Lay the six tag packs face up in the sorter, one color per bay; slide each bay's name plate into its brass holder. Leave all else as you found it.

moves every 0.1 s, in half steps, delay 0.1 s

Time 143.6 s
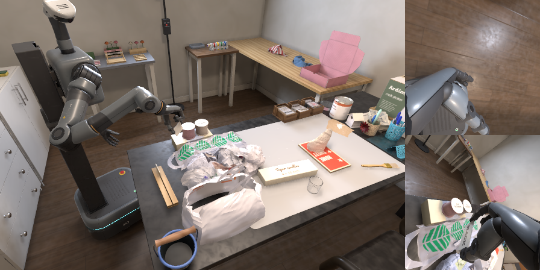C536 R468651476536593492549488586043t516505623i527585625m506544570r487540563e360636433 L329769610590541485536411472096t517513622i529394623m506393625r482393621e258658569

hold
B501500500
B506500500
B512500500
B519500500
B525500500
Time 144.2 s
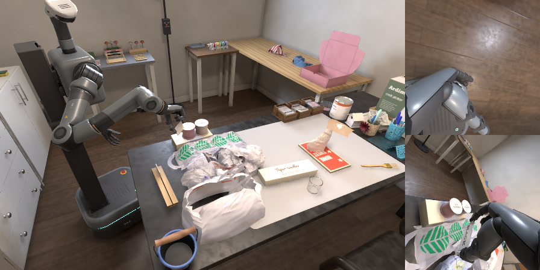C536 R470651477536593492549488586043t516505623i527585625m506544570r487540563e362636435 L331768612590541485535411472096t517513622i529394623m506393625r482393621e260658571

B531500500
R501500502 B536500500
B541500500
B547500500
B552500499
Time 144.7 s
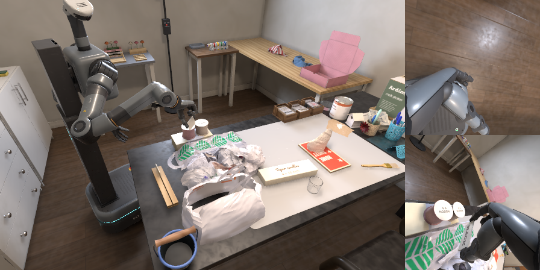C536 R485651489536593492549488586043t516505623i527585625m506544570r487540563e376636446 L347769623590541485536411472096t517513622i529394623m506393625r482393621e274658581

B556500499
B560500499
B563500500
B567500500
B569500500
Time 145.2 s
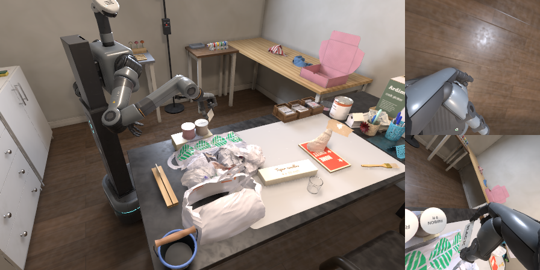C536 R510651509536593492549488586043t516505623i527585625m506544570r487540563e400636464 L372769643590541485536411472096t517513622i529394623m506393625r482393621e299658600

B571500500
B572500500
B573500500
B573500499
B573500499
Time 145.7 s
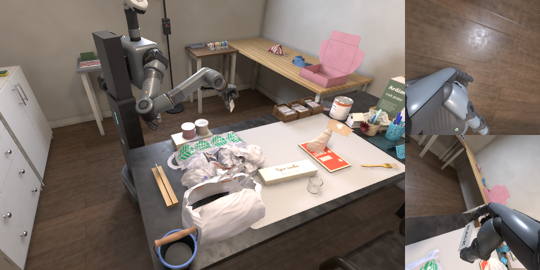C536 R542651533536593492549488586043t516505623i527585625m506544570r487540563e431636488 L403769667590541485536411472096t517513622i529394623m506393625r482393621e329658624

B573500499
B571500500
B569500500
B566500500
B563500500
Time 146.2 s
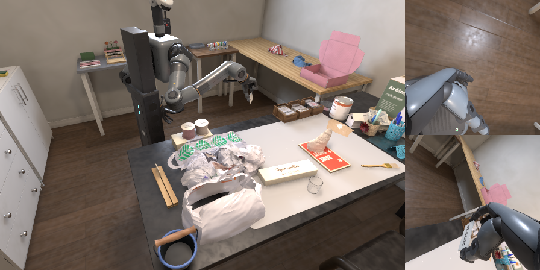C536 R572651556536593492549488586043t516505623i527585625m506544570r487540563e462636512 L434769690590541485536411472096t517513622i529394623m506393625r482393621e361658648

B560500500
B557500500
B552500500
B547500499
B542500499
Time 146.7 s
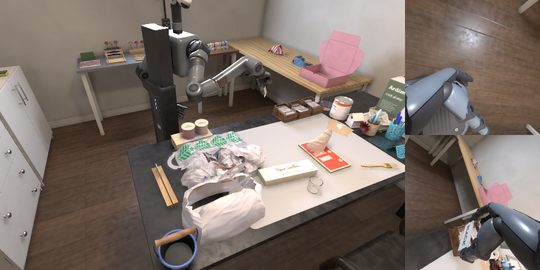C536 R597651575536593492549489586043t516505623i527585625m506544570r487540563e487636531 L459769709590541485536411472096t517513622i529394623m506393625r482393621e386658667

B537500500
B531500500
B525500500
B519500500
B513500500
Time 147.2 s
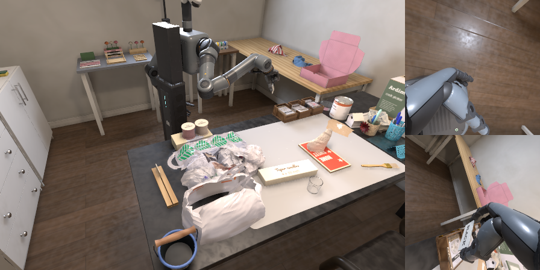C536 R611651585536593492550489586043t516505623i527585625m506544570r487540563e502636543 L473769720590541485536411472096t517513622i529394623m506393625r482393621e401658679

B506500500
hold
hold
R521504511503506501500
R553510527508514503500
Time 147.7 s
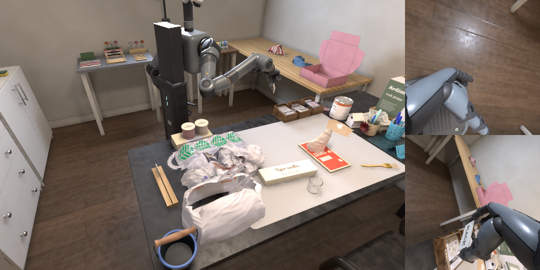C536 R613651586536593492550488586043t516505623i527585625m506544570r487540563e505636545 L475769721590541485535411472096t517513622i529394623m506393625r482393621e404658681

R585518543513524506500
R604522552515530507500
R612524558515532507500
R613526560510534505500
R611532560501536497500
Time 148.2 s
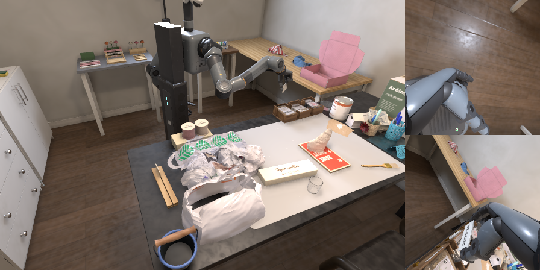C536 R638657599527596496570483569043t516505623i527585625m506544570r487540563e528638547 L475769721590541485536411472096t517513622i529394623m506393625r482393621e404658681

R606540558495538491500
R604548559484538487500e588536578
R602554560476540481500
R600556560471540479500
R595558558471538481500
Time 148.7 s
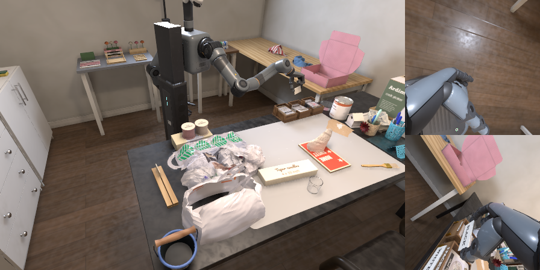C536 R666669614530592474589483543043t516505623i527585625m506544570r487540563e554645565 L475769721590541485536411472096t517513622i529394623m506393625r482393621e404658681

R578558543476530483500
R556558524482520487500
R530548506
R511534496
R502518495499500498500
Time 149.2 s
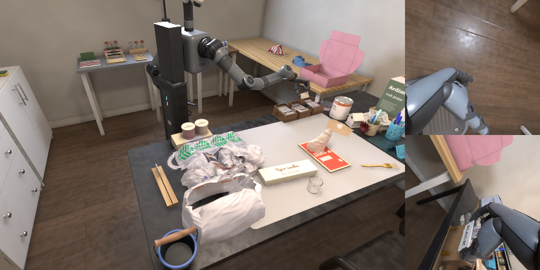C536 R682683621531583454594480527043t516505623i527585625m506544570r487540563e567649589 L475769721590541485536411472096t517513622i529394623m506393625r482393621e404658681

hold
hold
R500500500
R499502498
R501508497501500497500
R500514496
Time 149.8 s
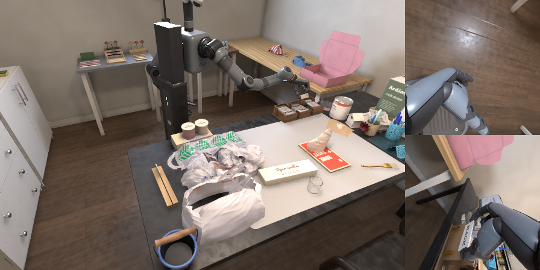C536 R682685620532583454594479527043t516505623i527585625m506544570r487540563e567650589 L475769721590541485535411472096t517513622i529394623m506393625r482393621e404658681

R502512493
R503506492
hold
R501500497
hold
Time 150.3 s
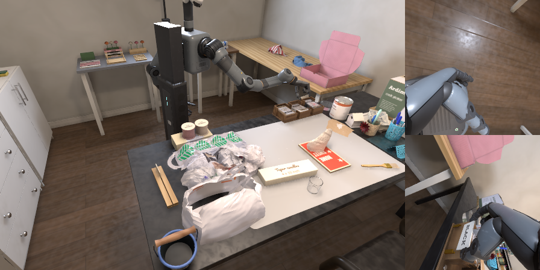C536 R683687619533583454594478527043t516505623i527585625m506544570r487540563e566650589 L475769721590541485535411472096t517513622i529394623m506393625r482393621e404658681

hold
hold
R499504498
R499508498
R497508499
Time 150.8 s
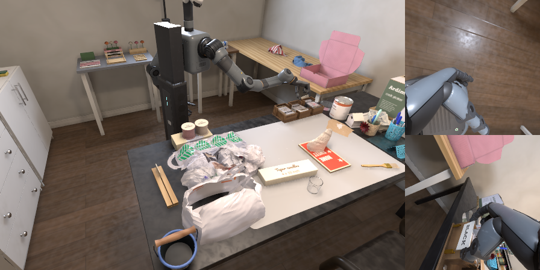C536 R683687618533583454594478527043t516505623i527585625m506544570r487540563e566650589 L475769721590541485535411472096t517513622i529394623m506393625r482393621e404658681

R497506499
R495504498
R492502497
R497502497498502505500
R502504499496502512500
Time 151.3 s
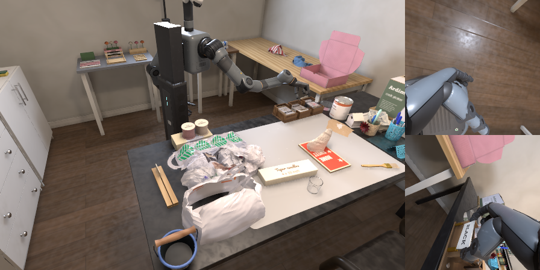C536 R682689618533583455594478527043t517506623i527586625m506544570r487540563e565651588 L475769721590541485535411472096t517513622i529394623m506393625r482393621e404658681

R505506502493500515500t500501500
R507506502493500515500
R506506500496500512500
R504506500497500508500
R503502501
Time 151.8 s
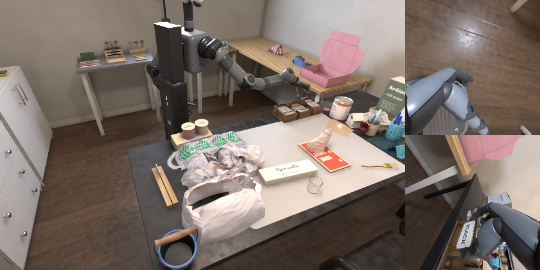C536 R683690618523584451596490528043t516506623i527587625m506544570r487540563e570648593 L475769721590541485536411472096t517513622i529394623m506393625r482393621e404658681

hold
R500500500
hold
Ri500497500
Rt500501500i500499500
Rt500499500i500501500
Rt500498500i500501500
Rt500498500i500502500
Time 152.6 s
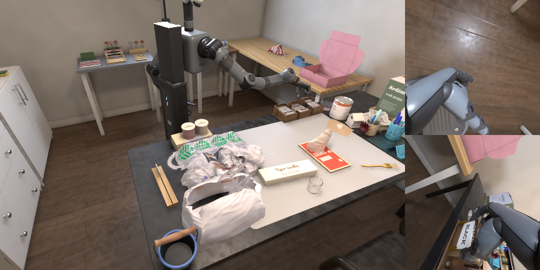C536 R683690618522584450596492528044t516505623i527587625m506544570r487540563e570648594 L475769721590541485535411472096t517513622i529394623m506393625r482393621e404658681

Rt500497500i500503500
R500500500t500494500i500507500m500500501r500500501
Rt500496500i500505500m500500503r500500502
Rm500500504r500500503
Rt501499500r500500503
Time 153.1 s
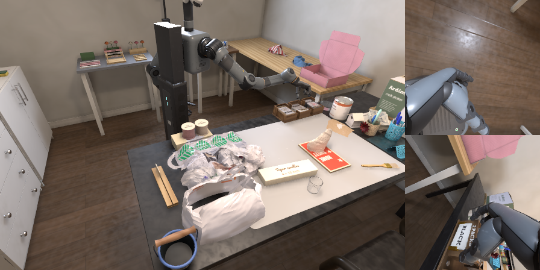C536 R683691618522584450596492528052t516500623i528593625m506544572r487540564e570648594 L475769721590541485535411472096t517513622i529394623m506393625r482393621e404658681

Rm500500502
hold
hold
R501490502501502502500
R499480503500502504500
R494472500500504504500
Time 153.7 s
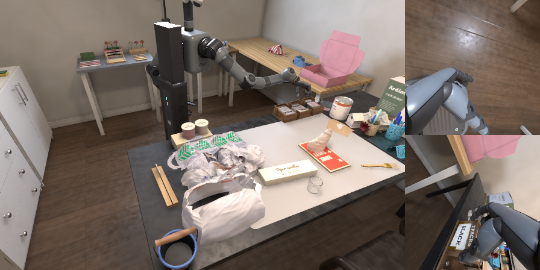C536 R683689618521584450596492527053t517499623i528593625m506544574r487540566e571648594 L475769721590541485535411472096t517513622i529394623m506393625r482393621e404658681

R486472497498504507500
R468480489497504510500
R455490483497506510500e485504467
R461500483498506507500
R474510488498504507500
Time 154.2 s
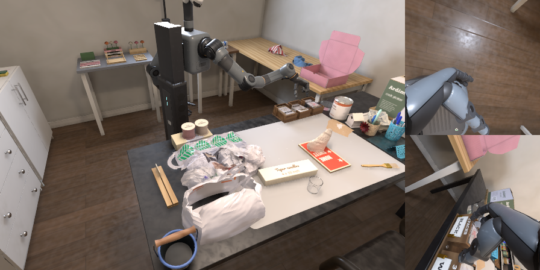C536 R676684616513584448597499523053t517499623i528593625m506544575r487540566e570647590 L475769721590541485535411472096t517513622i529394623m506393625r482393621e404658681

R487518494
R496520500
R498518501
R500514500
R499510498
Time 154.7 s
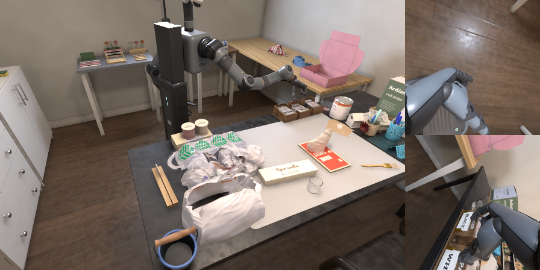C536 R673689615510584447598502522053t517499623i528593625m506544575r487540566e568649588 L475769721590541485535411472096t517513622i529394623m506393625r482393621e404658681

R501500502
R495478508
R487454511502498499500
R461434493504484500500
R435426469507470502500
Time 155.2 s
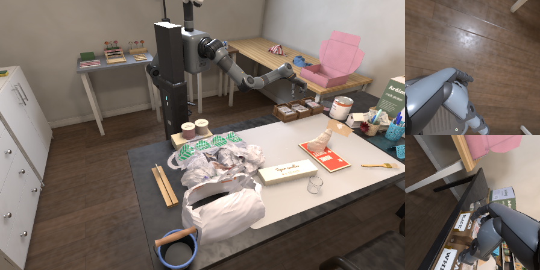C536 R671683616512585448597501524053t517499623i528594625m506544575r487540566e567649587 L475769721590541485536411472096t517513622i529394623m506393625r482393621e404658681

R416426448511460500500
R408428439513454501500
R407430437511454502500
R410428438511454502500
R409428436511452502500
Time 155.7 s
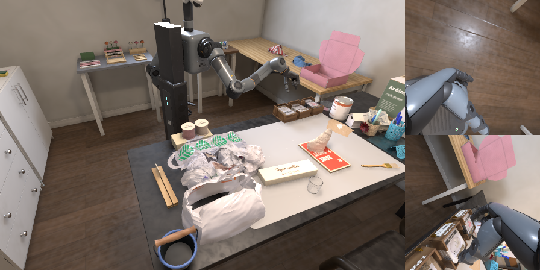C536 R649663602529589465581497559053t517499623i528594625m506544575r487540566e546645559 L475769721590541485535411472096t517513622i529394623m506393625r482393621e404658681

R409430436511452502500
R412434437511456502500
R422440442511460502500
R443454457510470503500
R465472475505480502500
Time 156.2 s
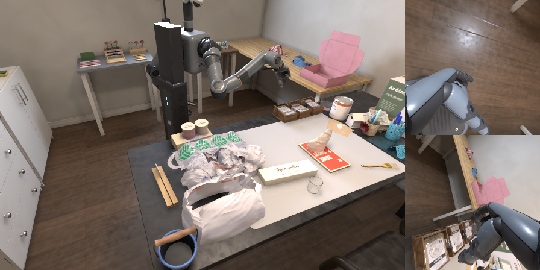C536 R626646586540591488551489585053t517499623i528594625m506544575r487540566e521638546 L475769721590541485535411472096t517513622i529394623m506393625r482393621e404658681

R484486487503490501500
hold
hold
hold
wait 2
B499500500
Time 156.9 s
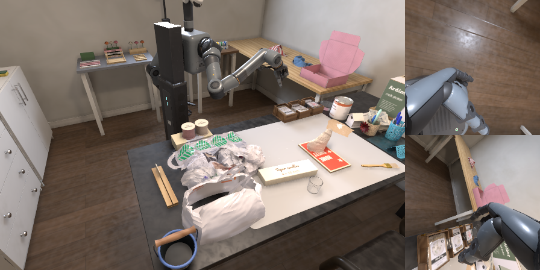C536 R623643584540591492545488588053t517499623i528594625m506544575r487540566e518638545 L475769721590541485535411472096t517513622i529394623m506393625r482393621e404658681

B494500500
B487500500
B480500500
B474500500
B467500500
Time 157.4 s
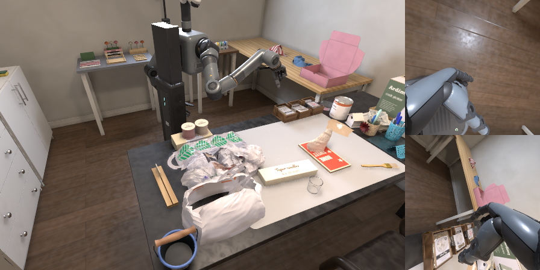C536 R618643581540591492545488588053t517499623i528594625m506544575r487540566e514638542 L470769717590541485536411472096t517513622i529394623m506393625r482393621e400658678

B460500500
B455500500
B450500500
R497500499 B445500500
B441500500
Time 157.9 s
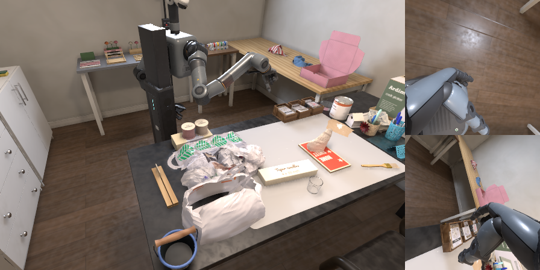C536 R599643566540591492545488588053t517499623i528594625m506544575r487540566e496638529 L451769703590541485536411472096t517513622i529394623m506393625r482393621e382658665

B437500500
B434500500
B431500500
B430500500
B428500500
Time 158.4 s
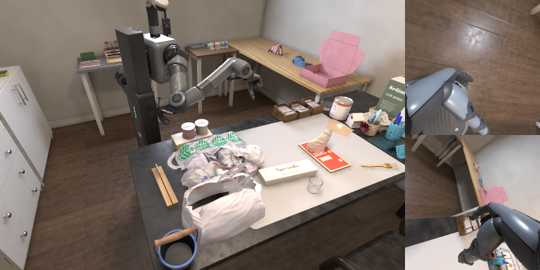C536 R571643545540591492545488588053t517499623i528594625m506544575r487540566e468638508 L423769681590541485535411472096t517513622i529394623m506393625r482393621e355658644

B427500500
B428500500
B429500500
B429500500
B431500500
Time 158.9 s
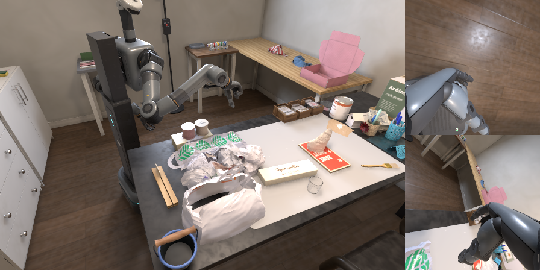C536 R537644519540591492545488588053t517499623i528594625m506544575r487540566e431638479 L388769655590541485536411472096t517513622i529394623m506393625r482393621e317658615

B435500500
B438500500
B441500501
B445500501
B450500500
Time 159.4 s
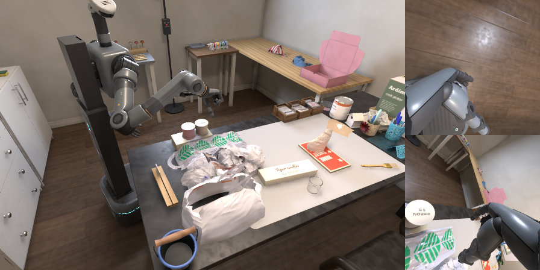C536 R512643500540591492545488588053t517499623i528594625m506544575r487540566e409638463 L364769637590541485535411472096t517513622i529394623m506393625r482393621e296658598

B456500500
B462500500
B468500500
B474500500
B481500500
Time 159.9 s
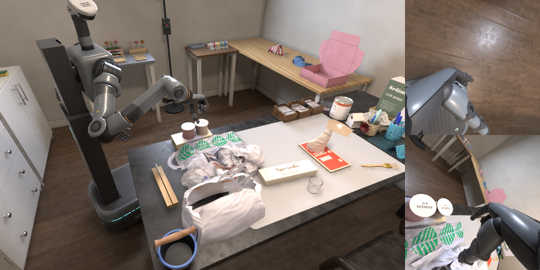C536 R495643487540591492545488588053t517499623i528594625m506544575r487540566e391638449 L347769624590541485535411472096t517513622i529394623m506393625r482393621e277658584

B487500500
hold
hold
hold
hold
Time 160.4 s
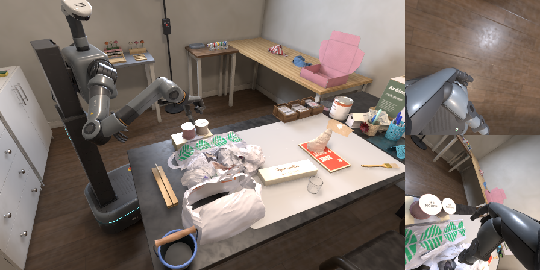C536 R492644485540591492545488588053t517499623i528594625m506544575r487540566e386638445 L343769621590541485536411472096t517513622i529394623m506393625r482393621e273658581

hold
R480512486498492505500
R462528474493484511500
R441546458491476516500
R424558446489468521500
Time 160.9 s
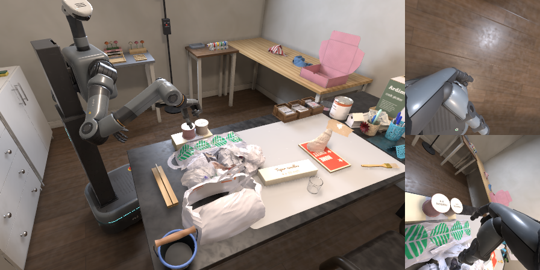C536 R486648481536593492538493592053t517499623i528594625m506544575r487540566e384638445 L344769621590541485536411472096t517513622i529394623m506393625r482393621e273658581

R417562439490462523500
R415564438490462525500
R416566438494460524500
R416566438500458522500
R415564438503458520500
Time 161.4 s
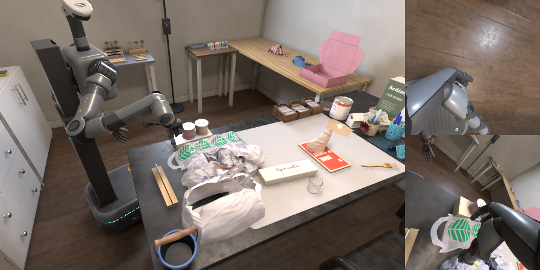C536 R463665465519598494504505600053t517499623i528594625m506544575r487540566e372635444 L344769621590541485536411472096t517513622i529394623m506393625r482393621e273658581

R417564439505460519500
R426566445505462519500
R438566455504468516500
R464554473502482510500
R488540490
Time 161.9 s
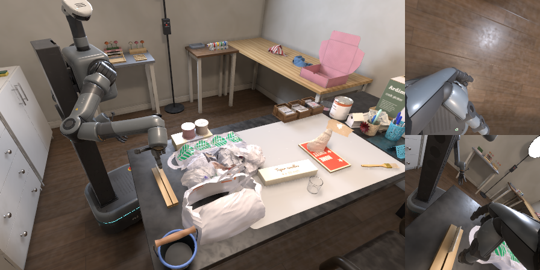C536 R444683451506600503471499596053t517499623i528594625m506544575r487540566e367633444 L344769621590541485536411472096t517513622i529394623m506393625r482393621e273658581

R498522501
hold
R500500500
R500500500500500500500
R502500499
R503508497
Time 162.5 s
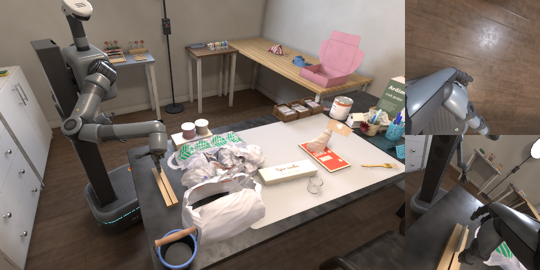C536 R443687451504600503470499595053t517499623i528594625m506544575r487540566e367634445 L343769621590541485536411472096t517513622i529394623m506393625r482393621e273658581

R503516497
R503524497
R502526499
R500526500
R498522501
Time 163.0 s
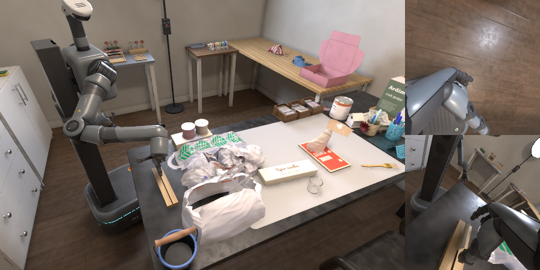C536 R444693450504600503470498595053t517499623i528594625m506544575r487540566e368635445 L344769621590541485536411472096t517513622i529394623m506393625r482393621e273658581

R498516501
R500508500
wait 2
R500500500
hold
Rt500504500i500496500
R499502503t500507500i500494500
R500504504i500494500
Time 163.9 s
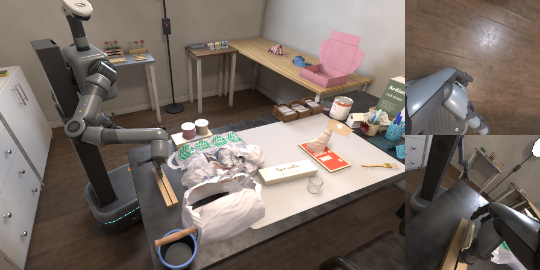C536 R444695450504600503470499595052t517499623i528593625m506544575r487540566e368636446 L343769621590541485536411472096t517513622i529394623m506393625r482393621e273658581

Rt500503500i500497500
Rt500505500i500495500m500500499r500500499
Rm500500497r500500498
Rr500500497
Ri500496500m500500497
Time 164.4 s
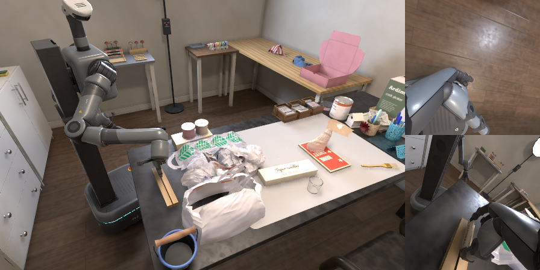C536 R444696451504600503470499595043t517506623i527587625m506544573r487540565e368636446 L344769621590541485536411472096t517513622i529394623m506393625r482393621e273658581

R500498500r500501498
R500494500
R500486500m500500499
R500468500
R503450503
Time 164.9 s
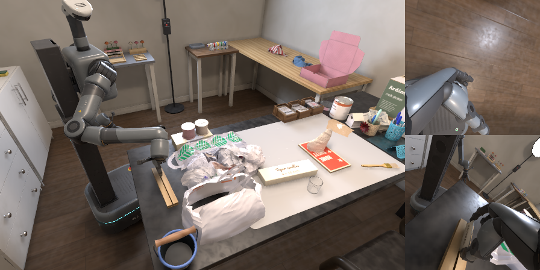C536 R444694451504600503470499595043t517506623i527586625m506544570r487541563e368636446 L344769621590541485536411472096t517513622i529394623m506393625r482393621e273658581

R517430517499512498500e498482490
R534414534501524497500e501484491
R551412549500534496500
R563416558500542494500
R566420561502546493500
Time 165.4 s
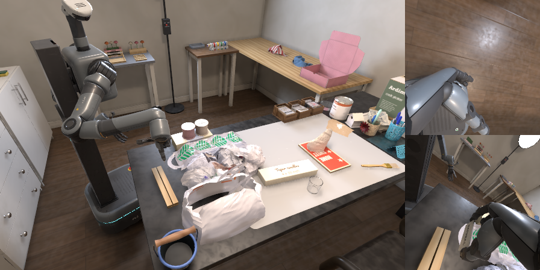C536 R452673459507600501489500599043t517506623i527586625m506544570r487541563e368633444 L343769621590541485536411472096t517513622i529394623m506393625r482393621e273658581

R566420561502546493500
R566420561502546493500
R566422561502546493500
R565426559502544493500
R558432553502540493500
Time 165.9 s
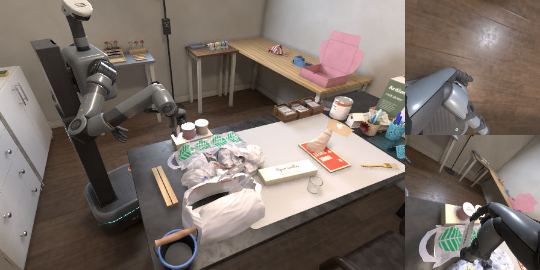C536 R470651475513599498532498595043t517506623i527586625m506544570r487541563e376632443 L343769621590541485536411472096t517513622i529394623m506393625r482393621e273658581

R540450538500530494500e529482491
R524470525500518496500
R511486511501508497500
hold
hold
